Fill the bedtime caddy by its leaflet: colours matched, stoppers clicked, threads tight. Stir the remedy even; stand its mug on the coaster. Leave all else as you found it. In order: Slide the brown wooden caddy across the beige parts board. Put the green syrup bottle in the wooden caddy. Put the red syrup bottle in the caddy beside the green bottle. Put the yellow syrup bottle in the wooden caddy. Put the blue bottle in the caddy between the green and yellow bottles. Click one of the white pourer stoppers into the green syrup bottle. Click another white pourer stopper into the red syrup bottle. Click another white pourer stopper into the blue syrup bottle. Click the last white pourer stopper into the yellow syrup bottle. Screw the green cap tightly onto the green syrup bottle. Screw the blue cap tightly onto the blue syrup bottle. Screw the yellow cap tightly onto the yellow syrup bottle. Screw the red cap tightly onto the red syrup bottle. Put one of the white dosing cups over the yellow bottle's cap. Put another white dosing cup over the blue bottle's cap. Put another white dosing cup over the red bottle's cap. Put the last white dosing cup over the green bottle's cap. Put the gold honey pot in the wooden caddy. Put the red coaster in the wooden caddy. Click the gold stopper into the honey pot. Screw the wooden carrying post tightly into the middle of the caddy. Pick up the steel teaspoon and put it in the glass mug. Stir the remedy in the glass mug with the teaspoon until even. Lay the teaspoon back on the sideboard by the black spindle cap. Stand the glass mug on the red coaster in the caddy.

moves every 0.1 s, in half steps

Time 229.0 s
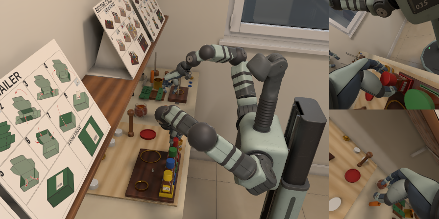C530 R519685610501600500403501526014t513520604i513558605m505537562r492534555e599645634 L526712550500600500459500409043t513489604i520434605m505432605r491466552e541648464

L501496498502400501500r500500503
L503496499500400500500e525478485
L502498501500400500500
L500500500500402500500
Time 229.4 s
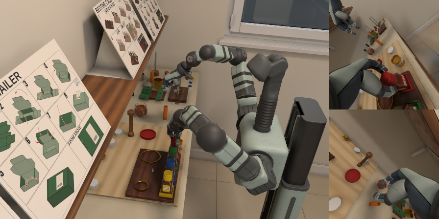C530 R519685610501600500403501526014t513520604i513558605m505537562r492534555e598645634 L526712550500600499532500405043t513489604i520433605m505432605r492466555e547643460

L500498500502408501500t500498500i500501500m500501500
L500498500502422501500t500495500i500505500m500504500
L501498498500438500500
L501500498501458498500t500495500i500504500m500504500
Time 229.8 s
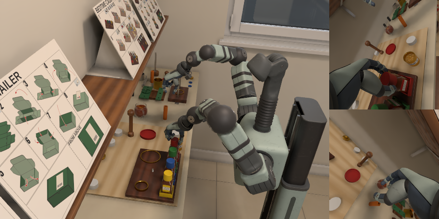C530 R519685610501600500403501526014t513520604i513558605m505537562r492534555e598645634 L525712550499600500579500439036t513485605i520437605m505435605r492466555e555634473

L501500498500474500500t500496500i500504500m500504500
L502500497500488500500t500496500i500504500m500504500
Lt500501500i500504501m500504501
Li500499501m500504501
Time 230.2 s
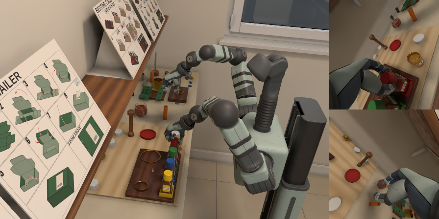C530 R519685610501600500403501526014t513520604i513558605m505537562r492534555e598645634 L526712550500600500586500449030t513483605i520441605m505440605r492466555e557633476

Lt500499500i500501500m500499500
Lt500492499i499504499m500502499
Lt501485497i499507498m500505498r500500498
Lt501484497i499508498m500507498
L501498498i499509498m500508498r500500497
Lt501484496
